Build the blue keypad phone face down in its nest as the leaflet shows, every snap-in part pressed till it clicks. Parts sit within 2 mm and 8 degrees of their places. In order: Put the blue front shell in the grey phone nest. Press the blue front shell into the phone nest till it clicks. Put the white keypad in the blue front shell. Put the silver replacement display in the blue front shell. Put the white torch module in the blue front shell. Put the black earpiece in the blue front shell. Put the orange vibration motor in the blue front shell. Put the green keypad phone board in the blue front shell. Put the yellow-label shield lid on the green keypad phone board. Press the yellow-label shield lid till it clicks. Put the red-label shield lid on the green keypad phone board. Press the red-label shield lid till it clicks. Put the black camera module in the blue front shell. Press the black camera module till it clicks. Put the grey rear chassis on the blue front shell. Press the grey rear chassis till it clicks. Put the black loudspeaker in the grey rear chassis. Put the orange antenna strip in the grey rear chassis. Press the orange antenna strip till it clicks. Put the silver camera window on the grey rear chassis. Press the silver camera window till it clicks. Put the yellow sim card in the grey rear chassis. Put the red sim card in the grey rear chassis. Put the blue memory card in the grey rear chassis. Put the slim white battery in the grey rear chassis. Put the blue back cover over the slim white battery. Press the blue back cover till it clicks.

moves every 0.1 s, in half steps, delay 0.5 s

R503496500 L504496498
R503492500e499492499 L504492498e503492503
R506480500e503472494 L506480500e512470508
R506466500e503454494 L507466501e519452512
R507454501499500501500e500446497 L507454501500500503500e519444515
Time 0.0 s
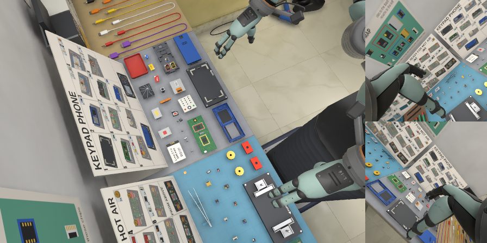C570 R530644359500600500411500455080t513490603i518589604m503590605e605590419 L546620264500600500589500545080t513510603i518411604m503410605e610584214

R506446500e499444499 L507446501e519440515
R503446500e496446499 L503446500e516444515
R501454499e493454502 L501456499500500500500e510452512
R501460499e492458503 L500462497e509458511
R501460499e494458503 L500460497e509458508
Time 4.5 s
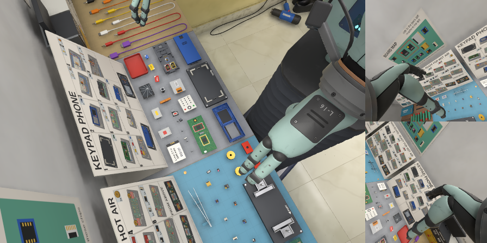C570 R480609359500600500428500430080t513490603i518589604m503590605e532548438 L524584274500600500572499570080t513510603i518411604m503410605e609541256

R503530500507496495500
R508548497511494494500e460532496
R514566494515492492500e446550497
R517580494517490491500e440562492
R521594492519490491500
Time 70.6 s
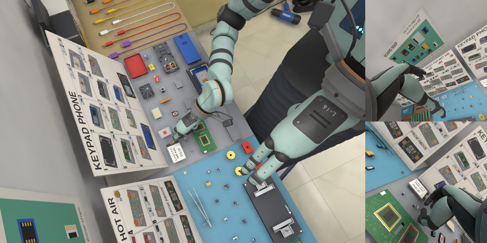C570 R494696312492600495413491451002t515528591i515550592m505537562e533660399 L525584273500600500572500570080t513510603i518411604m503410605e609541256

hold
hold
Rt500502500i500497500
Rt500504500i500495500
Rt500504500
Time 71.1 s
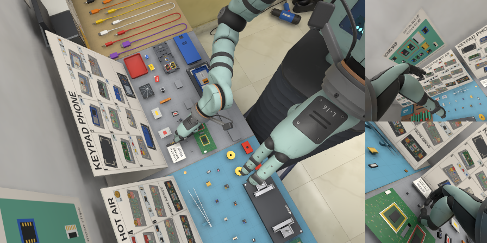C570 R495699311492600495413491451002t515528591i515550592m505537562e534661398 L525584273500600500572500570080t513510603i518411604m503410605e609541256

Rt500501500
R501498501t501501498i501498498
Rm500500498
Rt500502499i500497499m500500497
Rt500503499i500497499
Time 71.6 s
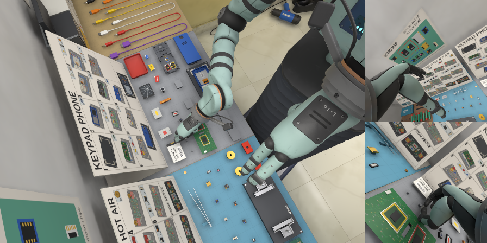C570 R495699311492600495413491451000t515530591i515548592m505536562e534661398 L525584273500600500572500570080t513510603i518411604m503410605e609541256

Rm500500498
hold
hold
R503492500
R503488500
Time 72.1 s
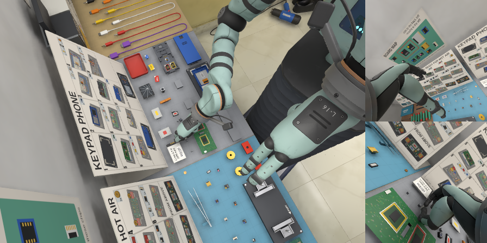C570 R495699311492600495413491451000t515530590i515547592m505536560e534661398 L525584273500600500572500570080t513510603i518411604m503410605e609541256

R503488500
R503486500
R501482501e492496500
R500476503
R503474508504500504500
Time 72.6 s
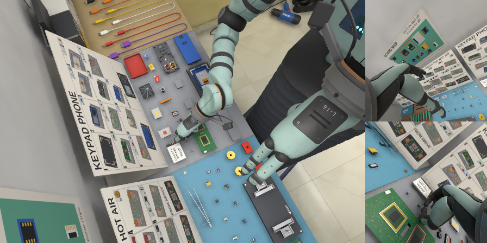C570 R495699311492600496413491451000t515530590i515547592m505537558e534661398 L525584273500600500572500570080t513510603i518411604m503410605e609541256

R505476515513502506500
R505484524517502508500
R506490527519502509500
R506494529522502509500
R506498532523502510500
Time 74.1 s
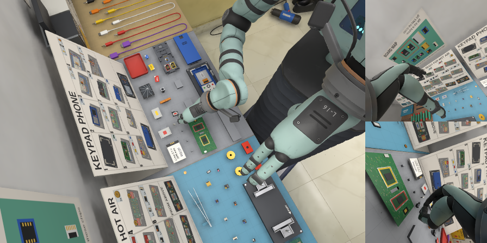C570 R496692328476591534413495451000t515533589i516545591m505536558e538662398 L525584273500600500572500570080t513510603i518411604m503410605e609541256

R505504524517500508500i501496498m500500498
R503500511t501502499m500500497
Rt500502499i500497498
Rm500500498
hold
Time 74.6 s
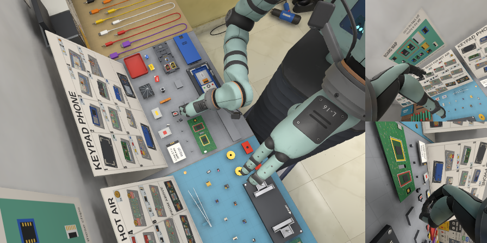C570 R497692337469580552413498451000t514534591i516544593m505536562e540663399 L525584273500600500572500570080t513510603i518411604m503410605e609541256

R497496497493504496500t500501499i500499499
R493498493481510491500t500498499i500503499m500500502
R485498489468516485500t500495500i499507500
R478500485457522479500t500495500i499507500
R474500484449524478500m500500502e496498507
R474500484445526480500e494496516
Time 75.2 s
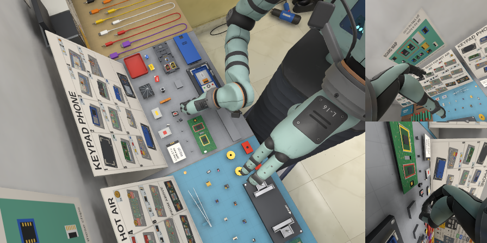C570 R497693339467576556413499451000t515534591i516543592m505536559e541663400 L525584273500600500572500570080t513510603i518411604m503410605e609541256

R474502484444526484500
R477504484444526487500
R477502484443526491500
R478504485442526493500
R478506485442526496500
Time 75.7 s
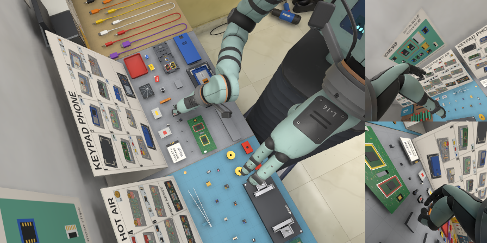C570 R493694335488594532406500466001t514529590i515550592m505536561e542664400 L525584273500600500572500570080t513510603i518411604m503410605e609541256

R481506485443526500500
R484504488453522501500
R490504491466514502500e516502509
R497502494482508502500e509500505
hold
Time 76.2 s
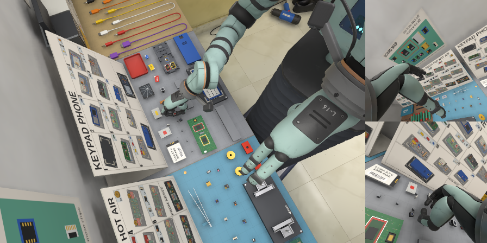C570 R486696329502598479400500492002t514528590i515551592m505536562e544663405 L525584274500600500572500570080t513510603i518411604m503410605e609541256

hold
R504502487499500501500
R503506476
R501504482
R503504494
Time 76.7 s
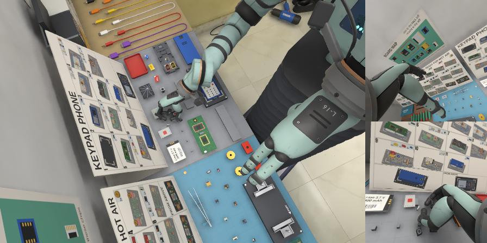C570 R481697325495583445400500509002t514528590i515551592m505536562e549664408 L525584273500600500572500570080t513510603i518411604m503410605e609541256

R503504500
hold
R503498500
Rt500504500i500498500
Rt500506500i500496500
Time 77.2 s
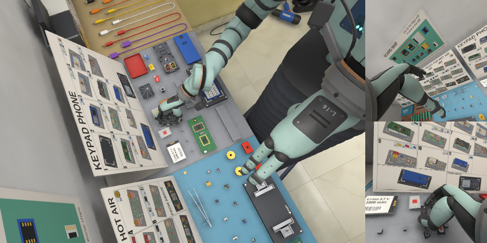C570 R481698321495583444400500509002t514528590i515551592m505536562e549665405 L525584273500600500572500570080t513510603i518411604m503410605e609541256

hold
Rt500499500i500501500
Rt500500499i500499499
Rm500500499
hold
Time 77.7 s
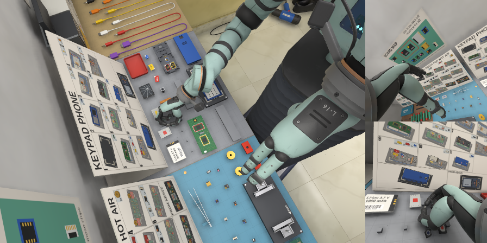C570 R481699321495583444400500509000t514530590i515550592m505536562e549665405 L525584274500600500572500570080t513510603i518411604m503410605e609541256

Rm500500498
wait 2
R500496503504496498500
R500496506510492498500
R500494506516490501500
R500494506518488501500i500499500
R502496504520490499500
R502496504521490500500
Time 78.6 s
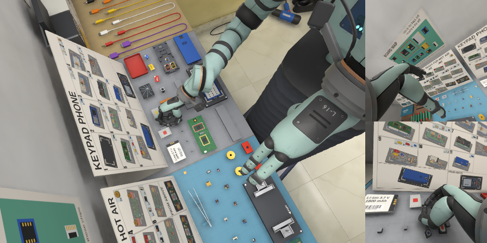C570 R481699321495583444400500509000t514531590i515549591m505536560e549665405 L525584274500600500572500570080t513510603i518411604m503410605e609541256

R502494504521490500500
R502496504521490500500
R503496503523492502500
R503496503521492503500
R501496501520492502500
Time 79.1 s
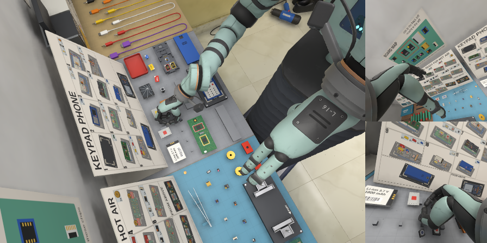C570 R481699323500590457400500500000t514531590i515549592m505536560e544663405 L525584274500600500572500570080t513510603i518411604m503410605e609541256

R501496501523492502500e481496485
R503496503523494502500
R501496501521494503500t500501500i500498500m500500503
R501498501523494505500t500504500i500495500
R503496500523496505500
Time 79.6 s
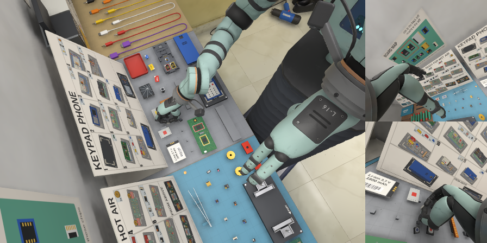C570 R481699325502597476400500491000t514531590i515548592m505536560e540662403 L525584273500600500572500570080t513510603i518411604m503410605e609541256

R503496500521496503500t500504500i500496499
R503498500521496503500t501500500i500499499
R503498500521498503500i500498499m500500499
Rt500500499m500500498
hold
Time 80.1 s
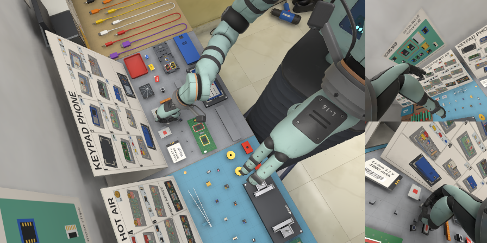C570 R481700326500600497401500485000t514532590i515547592m505536562e537662398 L525584273500600500572500570080t513510603i518411604m503410605e609541256

Rt500502499
R503496500494508500500i500498499m500500498
R504496498490516499500
R503496497490516499500m500500498
R503496497494512500500
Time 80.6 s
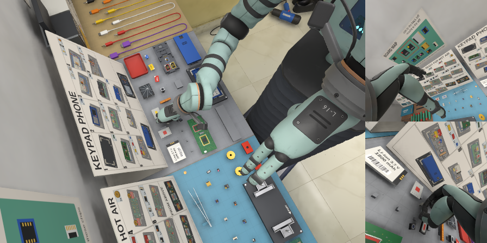C570 R481700326498599515402500482000t515534590i516544592m505536561e536662392 L525584273500600500572500570080t513510603i518411604m503410605e609541256

R503496497496508502500m500501499
R503496494
R503496494499502499500m500500499
R503496497499502499500
R503498500499502501500
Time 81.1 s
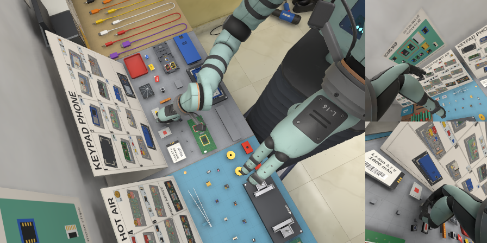C570 R481699326500600509400500491000t515534590i516543591m505536559e538663391 L525584274500600500572500570080t513510603i518411604m503410605e609541256

R503496500
R503492500497504500500t500500499i500501500m500500501
R501486501492510500500t500495500i499505500m500500502
R503486506480520501500t500492501i499509500
R506490505470532503500t500493501i499508500m500500502
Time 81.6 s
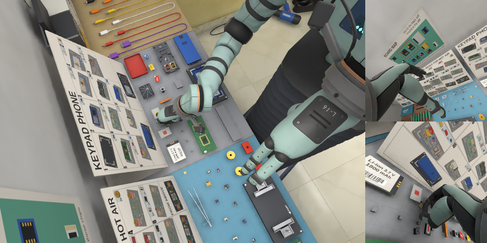C570 R481699324500600507400500495000t515534590i516543591m506537557e539663389 L525584273500600500572500570080t513510603i518411604m503410605e609541256

R507494504463538505500m500500502
R507498507465538506500e532510510
R506498505472530507500m500500502
R506498503480520507500
R504498501490512505500
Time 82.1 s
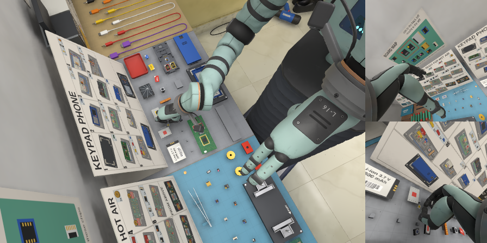C570 R481698324500600499400500504000t515530590i515548591m506537559e541664389 L525584273500600500572500570080t513510603i518411604m503410605e609541256

hold
hold
R498500496500492500500t500501500
R497504492500484500500i500499500
R497504489500482500500
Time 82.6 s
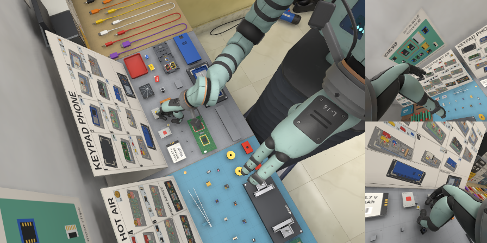C570 R482697325490596472406500534006t514526591i515553592m506536562e550667391 L525584273500600500572500570080t513510603i518411604m503410605e609541256

R497504492500484500500
R498504496500490500500
R501504499
R503502500
R503500500
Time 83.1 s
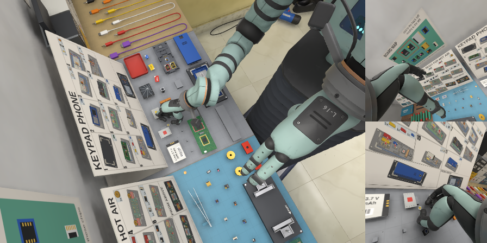C570 R482698323491595471405500530006t514526591i515553592m506536562e548667392 L525584273500600500572500570080t513510603i518411604m503410605e609541256

hold
hold
R501498501t500502500i500497500
Rt500504500i500495500
Ri501495500
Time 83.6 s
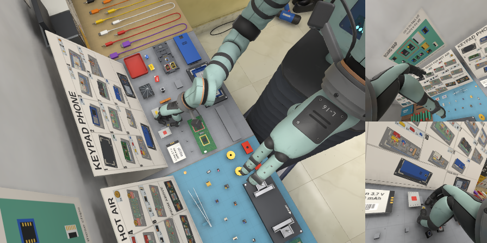C570 R481700322493595470403500523005t514527591i515552592m506536562e546666394 L525584273500600500572500570080t513510603i518411604m503410605e609541256

Rt500503500i501495500
R503496500t500503500i501495500
Rt500500499i500498499
Rt500501498i500498498m500500498
Rm500500497
Rt500504499i500497499
Rm500500498
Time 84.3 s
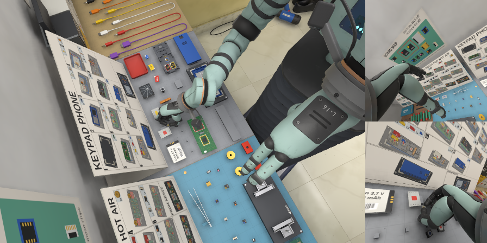C570 R481700322493595470403500523000t515530591i516548592m506536562e546666394 L525584273500600500572500570080t513510603i518411604m503410605e609541256

hold
hold
R501492501
R501486501
R503484500
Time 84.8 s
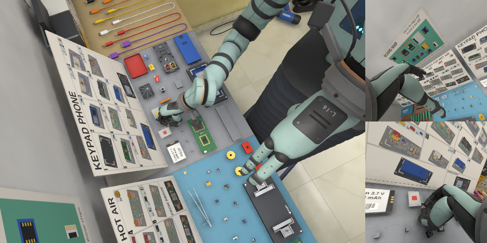C570 R481700322493595470403500523000t514529591i515547592m506537559e546666394 L525584273500600500572500570080t513510603i518411604m503410605e609541256

R503482500
R503480500
R501478501e494498500
R505476507500498500500
R511476515500494500500
R515482522500492500500
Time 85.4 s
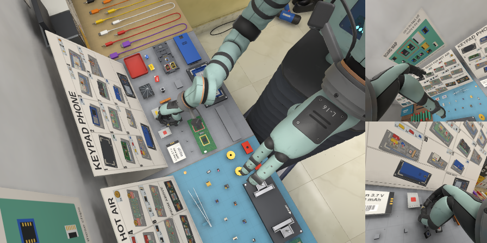C570 R481699322493595470403500523000t514530591i515547593m506537558e546666393 L525584273500600500572500570080t513510603i518411604m503410605e609541256

R517490526500492500500
R518494527500490500500
R520496532500488500500
R523498540500486500500e506490559
R529498548500484500500e506484570
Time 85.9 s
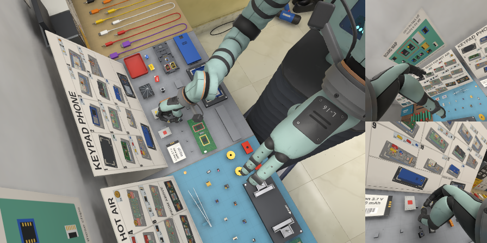C570 R482693324494595470402500521000t514530591i515547593m506537558e546666395 L525584273500600500572500570080t513510603i518411604m503410605e609541256

R534498555500480500500
R535498559500478500500
R537498563500478500500
R538498562500478500500
R537496561500478500500
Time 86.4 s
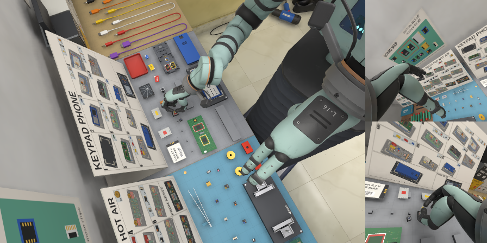C570 R487692332497595470401500510000t514530591i515547593m506537558e549665407 L525584273500600500572500570080t513510603i518411604m503410605e609541256

R536496562499478499500e508438583
R536498562500478497500e508432580
R535498559501480499500e509432570
R534498552500482500500
R530498544500484500500
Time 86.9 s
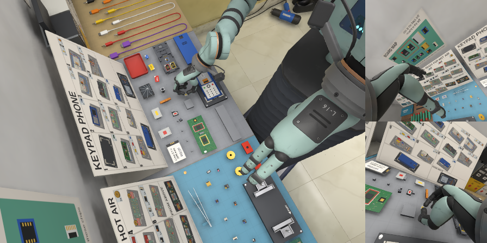C570 R497692349502595469400499490000t514530591i515547593m506537558e554656431 L525584274500600500572500570080t513510603i518411604m503410605e609541256

R523498537500486500500t501503499i501496498m500500499
R518498530500488500500t500501499
R517502526500490500500t500501499
R515504525500492500500
R512506519500494500500
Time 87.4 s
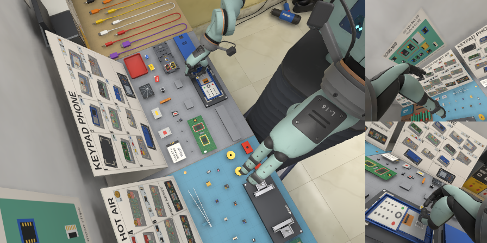C570 R506692365509595471404500471000t514530591i515547592m506537558e557638451 L525584274500600500572500570080t513510603i518411604m503410605e609541256

R509508511500496500500
R504506504
hold
hold
R503496500
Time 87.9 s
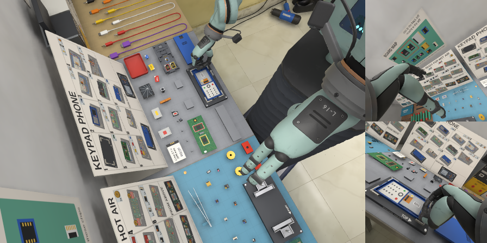C570 R511693374512595472408500460000t515533590i516543591m506536557e559628458 L525584274500600500572500570080t513510603i518411604m503410605e609541256

hold
R503490500t500499500i499501500m500500501
R503480500t500496501i499506501m499500503
R503472508t500494501i499509501m500500502
R504470517m500500502
R503474524m500500502
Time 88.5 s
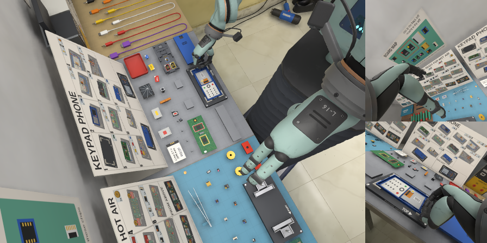C570 R512695375513595472409500459000t515533589i516543591m506536557e560626459 L525584274500600500572500570080t513510603i518411604m503410605e609541256

R501480528m500500503
R502488518t500499500
hold
hold
R503498500
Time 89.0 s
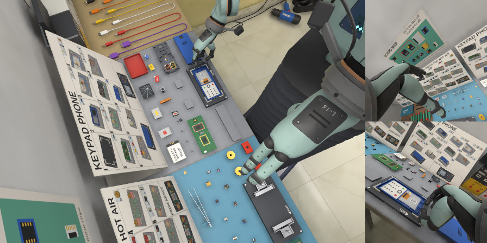C570 R512689378513595472409500459004t515528590i515552592m506536560e559622461 L525584274500600500572500570080t513510603i518411604m503410605e609541256

R501498499t500498500i499502500
R488500489499500499500t500492501i499508500
R475504477496500499500
R457510461494500497500t499495500
R442514448493500496500
R438512443491500498500
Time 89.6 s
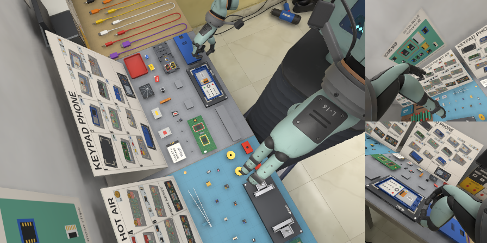C570 R512688381513595472409500459006t514526590i515553592m506536563e560617463 L525584274500600500572500570080t513510603i518411604m503410605e609541256

R441512446491500498500
R451510456493500496500
R463510466494500497500
R476514476
R487518485497500500500
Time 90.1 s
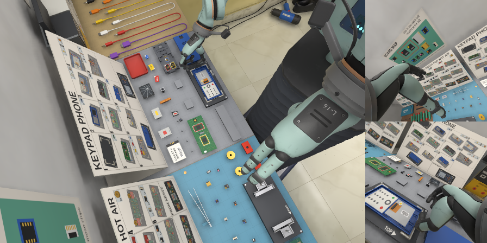C570 R501691371515593467409500459017t514519591i514560592m506536563e549623458 L525584274500600500572500570080t513510603i518411604m503410605e609541256

R494518495
R500516500
R503510500
R503506500
R503504500
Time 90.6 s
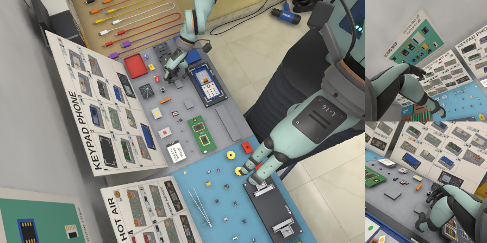C570 R490696361518591462409500459017t513519591i514561592m506536563e537629449 L525584273500600500572500570080t513510603i518411604m503410605e609541256

Rt500497500i500502500
R504498501t499493500i499507499
R504498501
hold
Rt499496500i500501500
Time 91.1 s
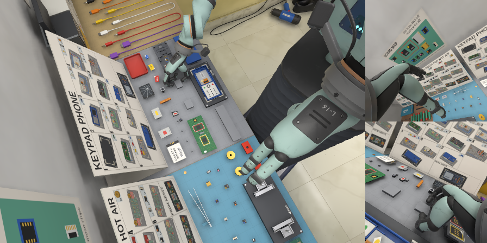C570 R489700361518591461409500458017t513519591i514561592m506536563e536632447 L525584274500600500572500570080t513510603i518411604m503410605e609541256

Rt499495500
R506494503
R506488503t500495500
R506480503t500494500
R506474511493500499500t500496500
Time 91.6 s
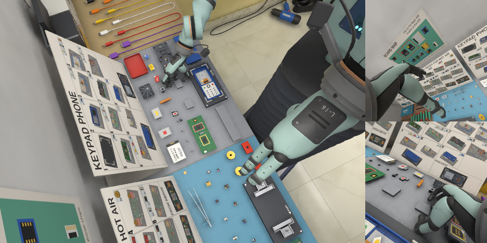C570 R489700361518591462409500459024t513515591i513567591m506536563e537632447 L525584273500600500572500570080t513510603i518411604m503410605e609541256

R506474517486500495500t500501500
R505480521483500492500
R505486521485500492500
R505490513491500495500
hold
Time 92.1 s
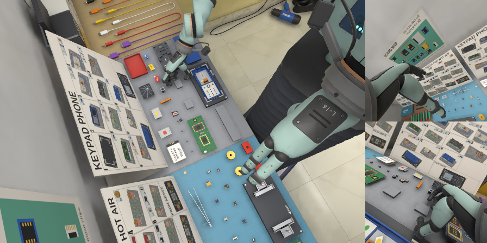C570 R490697361518590461409500459030t513509591i513567591m506536563e537631448 L525584274500600500572500570080t513510603i518411604m503410605e610541256

hold
hold
R515496498503500503500t501506500i500495500
R528494499509500505500t502512500i501489501
R545494498516500506500t501512499i501488500
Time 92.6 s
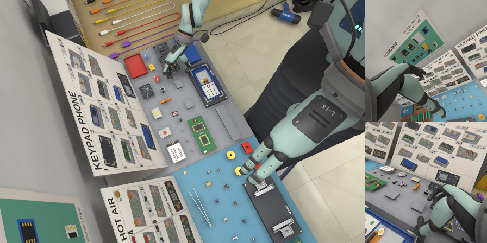C570 R490694365523584451409500459028t513511591i513567591m506536563e535622452 L525584274500600500572500570080t513510603i518411604m503410605e609541256

R558492496519500509500t501508500i501490500
R562490494522500512500e553532505
R558492496520500510500t501503500e544528499
R544494497516500506500t499496499i500498499
R528496499510500504500t500497499i501497499m500500498
R514496499t500502500i500499500m499500500
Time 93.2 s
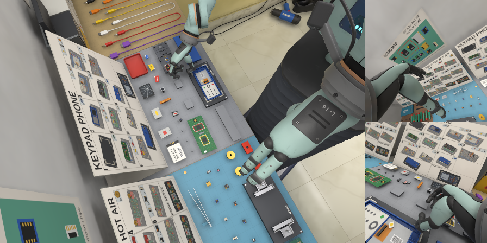C570 R496694365520588456409500459014t514521591i514558592m506536563e542626453 L525584274500600500572500570080t513510603i518411604m503410605e609541256

Rt501503500
Rt500504500m500500501
R503496500501500501500t500500499i500499499m501500500
Rt500500499i500498499m500500498
Rt500499500i500501500m500501500
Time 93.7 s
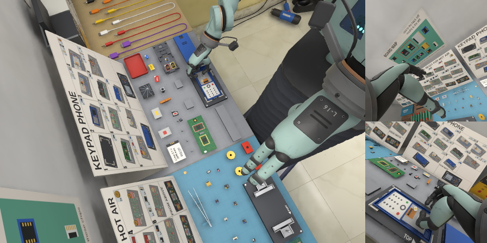C570 R508693365513595471409500459009t514522590i515551591m506536562e553633453 L525584273500600500572500570080t513510603i518411604m503410605e609541256

R503498500500496500500t500502500i500499500m500500499
R501498499500484500500t500499501i500501501m500500501
R501498496501468501500t500501500i500498500m500500499
R501498493503450503500t500501500i500501500m500500501
R501498490503438503500i500501500
